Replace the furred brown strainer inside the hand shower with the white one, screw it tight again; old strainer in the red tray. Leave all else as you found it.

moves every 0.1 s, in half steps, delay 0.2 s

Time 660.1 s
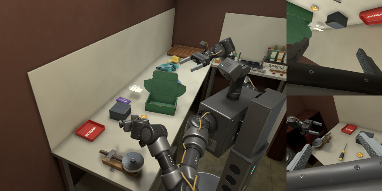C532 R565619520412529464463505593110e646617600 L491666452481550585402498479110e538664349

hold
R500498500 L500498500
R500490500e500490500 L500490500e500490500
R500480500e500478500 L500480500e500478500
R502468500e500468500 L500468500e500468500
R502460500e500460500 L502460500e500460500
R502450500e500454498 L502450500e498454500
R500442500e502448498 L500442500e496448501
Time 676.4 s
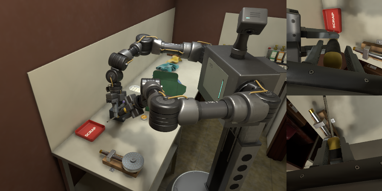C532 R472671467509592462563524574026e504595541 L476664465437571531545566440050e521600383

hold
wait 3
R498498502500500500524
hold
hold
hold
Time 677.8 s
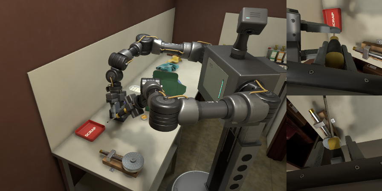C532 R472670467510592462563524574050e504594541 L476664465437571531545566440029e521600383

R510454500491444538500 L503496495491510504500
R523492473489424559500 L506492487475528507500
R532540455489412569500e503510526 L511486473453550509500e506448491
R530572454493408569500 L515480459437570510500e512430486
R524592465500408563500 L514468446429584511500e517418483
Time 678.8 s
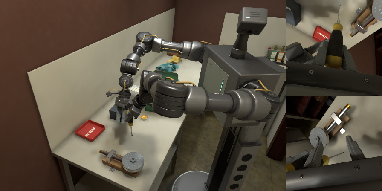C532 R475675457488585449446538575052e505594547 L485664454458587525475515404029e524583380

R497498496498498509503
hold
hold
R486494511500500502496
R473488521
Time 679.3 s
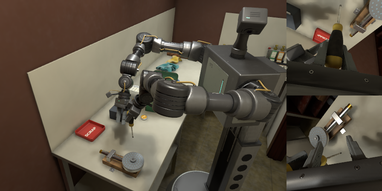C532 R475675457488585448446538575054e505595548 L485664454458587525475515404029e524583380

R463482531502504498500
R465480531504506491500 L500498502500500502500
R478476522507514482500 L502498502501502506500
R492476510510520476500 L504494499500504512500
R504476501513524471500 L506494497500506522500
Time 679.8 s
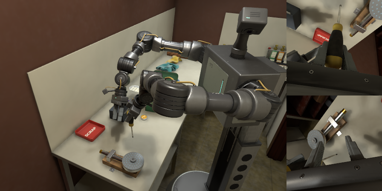C532 R469672462488585449448538577050e506593549 L485663454458587525475515404029e524583380

R508478500513524471500 L508490499500508531500
R512480500513522471500 L510488500498510535500
R514480499511522470500 L509486502499512537500
R514478497511524470500 L509486504499512537500
R515480495513524471500 L509486502501510536500e498512498
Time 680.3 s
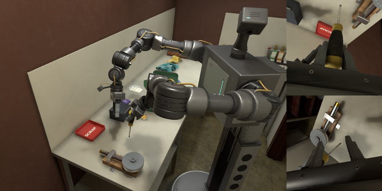C532 R469667464500591459472540588050e505588542 L486662454443578527467509406029e524584378

R517480493513522471500 L511486502501510536500e498514498
R517480495513522471500 L510488500500510535500
R517480495511524471500 L508490500499508527500
R517480493511524470500 L506492501499504518500
R519482492513522469500 L504494501500502510500
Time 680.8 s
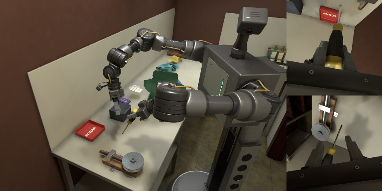C532 R473662463516593467500534594050e506585531 L489658455425557533458497409029e523588377

R519484492513522471500
R521486490513522471500e508492448
R522488490511524471500e510492453
R524492489511522471500e508498458
R526502487509520474500e506506466
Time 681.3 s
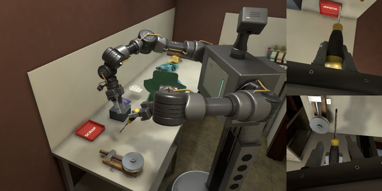C532 R477657461533590471526521594050e507583518 L489657455421550535456493410029e523590377

R528518487507514482500e501514486
R528530485504508489500e494522503 L500500500
R528540485
R526544485
R522540486
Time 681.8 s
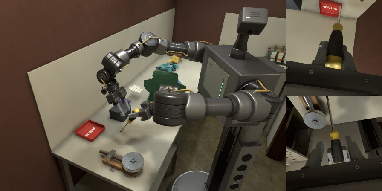C532 R484659457545585472542508590050e508585512 L489657455421550535456493410029e523590377

R518534488
R511520494
hold
hold
R502498500500500500460
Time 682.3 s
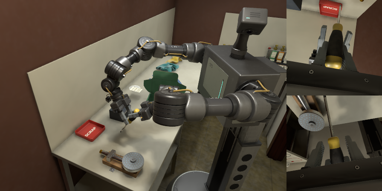C532 R489668454546584472543507590050e506592514 L489657455421550535456493410029e523590377

R500498500500500500460
R500500500500500500460
R500500500500500500460
hold
hold
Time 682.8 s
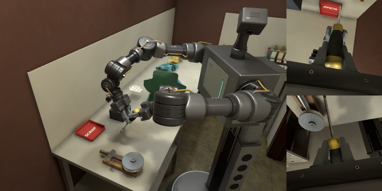C532 R489668454545584471543507590024e506592514 L489657455421550535456493410029e523590377

hold
hold
L500500500500500500515
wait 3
L500500500497500496500
L502502500496500491500
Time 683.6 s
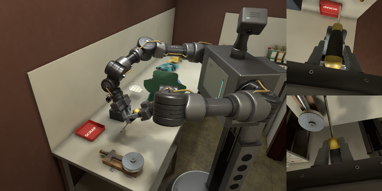C532 R489668454545584472543507590023e506592514 L489657455421550535456493410044e523590377

L502504500491500483500
L504508499487498474500
L504508499484498468500
L506510497481496465500
L505510495481496463500
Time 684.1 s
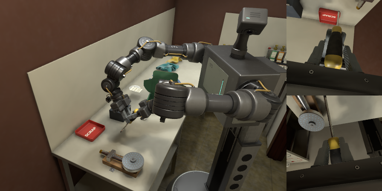C532 R489668454545584472543507590023e506592514 L490659455428563531456493411044e523585380

L506508497481496465500
L506508497486498468500
L506506497487498476500
L504504497493500485500
hold
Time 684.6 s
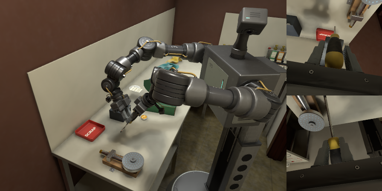C532 R489668454545584471543507590023e506592514 L491661454449584519456493410044e524577385

L502500500500500498500
hold
L500498500500500500460
L500498500500500500460
L500500500500500500460
L502500500500500500460
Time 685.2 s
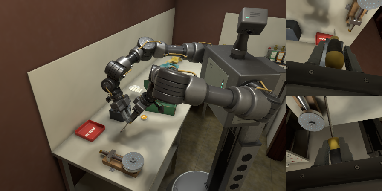C532 R489668454545584472543507590023e506592514 L491661454453587517456493411044e524576387

L500500500500500500471
L500500500
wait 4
R502498500500500500527
hold
hold
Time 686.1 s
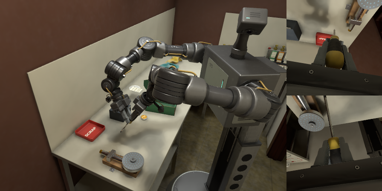C532 R489668454545584472543507590023e506592514 L491661454453587517456493411029e524576387

R500500500
hold
hold
R496492503
R487478508
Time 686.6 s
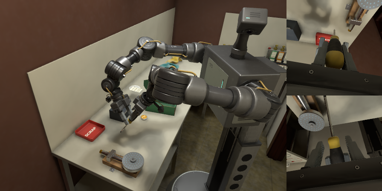C532 R489668454545584471543507590050e506592514 L491661454453587517456493411029e524576387

R477458519497494505500
R469440528490480510500
R466438547479464520500
R471452571469454532500
R478476590466448545500
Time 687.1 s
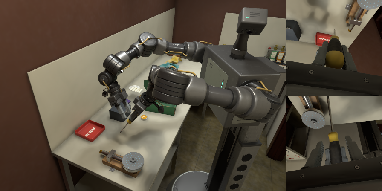C532 R484659458544585471535513593050e507586514 L491661454453587517456493411029e524576387

R486498596465448553500
R491528573468448557500 L502494498492512500500
R496558533473450560500 L501488484480532500500
R499582494479448561500 L501478463467558498500e516464479
R498594466483448560500 L502470447458580492500e523454469
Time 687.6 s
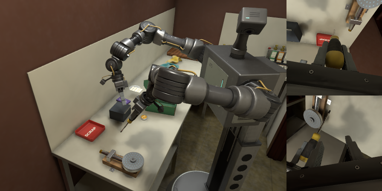C532 R479659477522590462481542589050e508578545 L491661454454587516451490413029e524576386

R497598452486446558500 L502464436453594487500e528450464
R499598443490446557500 L502466433454602482500e527456469
R499594443496444556500 L503472430457606479500e524462475
R499584443500444555500 L503484428463606478500e517470485
R500574447501446549500 L503498428469608477500e513478493
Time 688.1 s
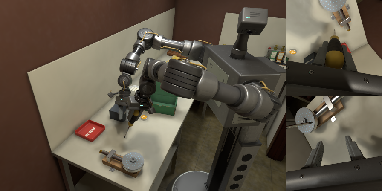C532 R479681468496589454427529561050e507590551 L492654440473596510406476475029e530566380

R500556457503454540500 L504514432475608476500e505488503
R499536474503470526500e496530476 L503522442482600479500e500496510
R498514490501486514500 L501528461489584484500e496502513
L502528477494560491500
R500500502500500500500 L501524494497530496500
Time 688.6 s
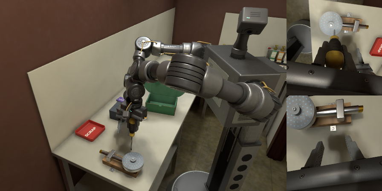C532 R479696458485586452404500529050e504599541 L493655424497600502420497560029e532562378

L502518500
R502500498
hold
L500498500
hold
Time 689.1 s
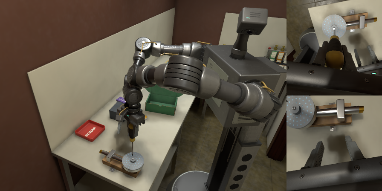C532 R479696458484586452404499529050e504600541 L493660422500600500433500574029e531564380

hold
hold
L502512500500488500500
L504524501500474500500
L505530503500468500500
L505526503500470500500
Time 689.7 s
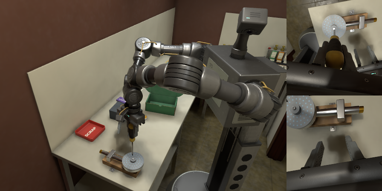C532 R479696458484586452404499529050e504600541 L493661422500600500431500573029e531564380

L502518502500482500500
L502514500
L500510500
L500510500
L500510500
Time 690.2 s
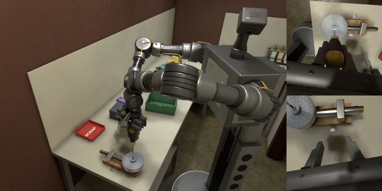C532 R479696458484586452404499529050e504600541 L494666422500600500419500558029e529569379

hold
hold
hold
L500508500500486500500
L500508500500468500500
L500508500500444500500
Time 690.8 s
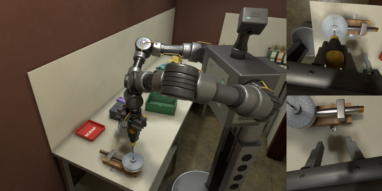C532 R479696458484586452404499529050e504600541 L494667422500600500419500558029e528569379

L500508500502426500500
L500506500502406500500
L500504500502402500500
L500504500502430500500
hold
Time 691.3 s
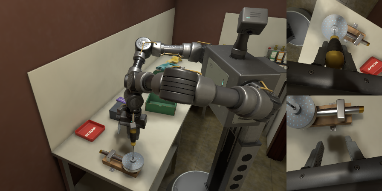C532 R479696458484586452404499529050e504600541 L494667423500600500401500513029e528572377

L500504500500494500500
hold
hold
L498504500500456500500
L498504500500412500500e495514497
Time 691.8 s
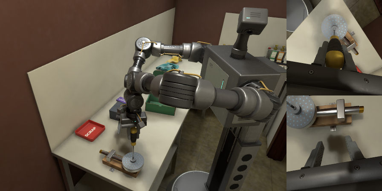C532 R479696458484586452404499529050e504600541 L494667423500600500402500482029e527574376

L498504500500386500500
L498504500500384500500e497514494
L498504500500384500500e500504498
L498504500500384500500
L500504500500384500500e500500500
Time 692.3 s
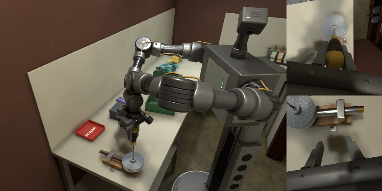C532 R479696458484586452404499529050e504600541 L493667423500600500433500425029e527577376

L500504498500384500500e502498498
L500504498500382500500
L500504498500384500500e500500500
L500504498500384500500
L500504498500382500500e500502498
